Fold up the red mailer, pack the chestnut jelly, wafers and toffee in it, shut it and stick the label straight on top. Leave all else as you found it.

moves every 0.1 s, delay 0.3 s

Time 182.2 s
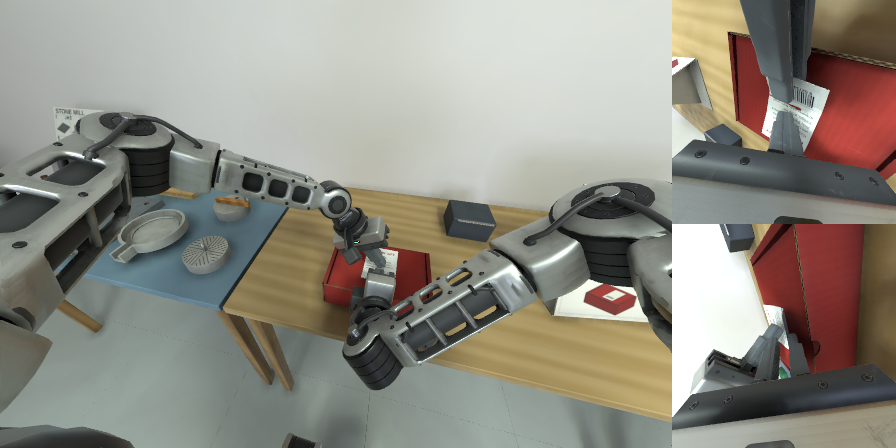C541 R523604325523543588489590459013e568539290 L528607336554584498420553528000e435531318

R511480485500505499500 L500495501
R529475496500509500540e519484497 L499486498
R545480501501513500540e531483493 L496485482e496492499
R553489501501515500540e536489490 L492494467e490479496
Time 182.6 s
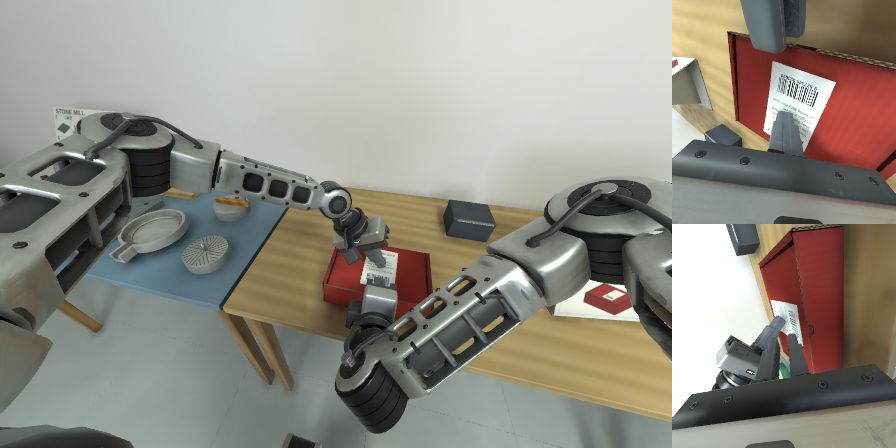C541 R521597314523543587489590459013e567539290 L528607336554584498420553528000e435531318

R556494501500516500540e538493486 L493504475
R555494501500516500540e537493484 L497510491
R545496501500513500540e528492486 L499514498
R532497501500509500540e519493489 L500513500
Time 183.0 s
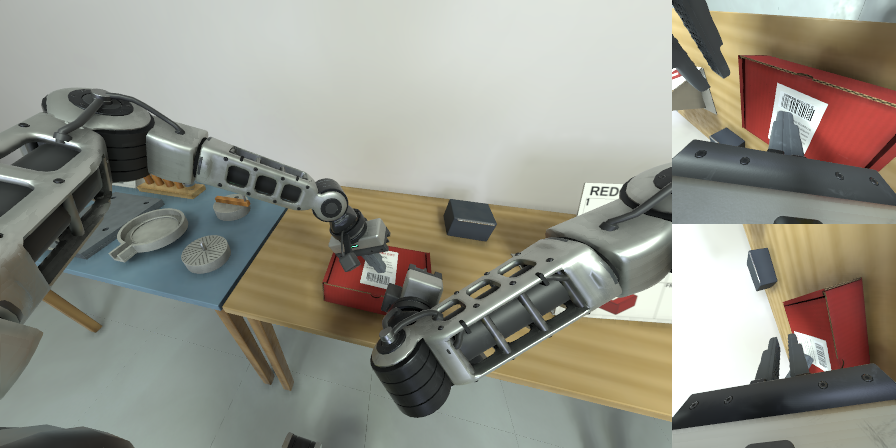C541 R541590314540542581481591462013e579533287 L525603327554584498420552529000e432525317

R516499500500505499526e509499495 L500508500
R505500500 L500503500
L500494500
L500482500
